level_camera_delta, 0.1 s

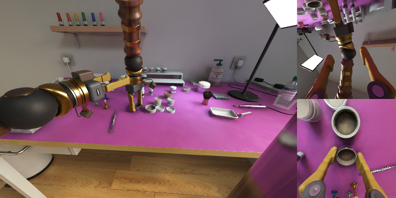R -59 263 428, 0 100 0, -46 0 -89, 50. L -112 100 334, 46 0 89, -89 0 46, 73. Camera 283, 1 47 88, 100 -1 0

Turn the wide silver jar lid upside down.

R499462500500500500494 L500500500
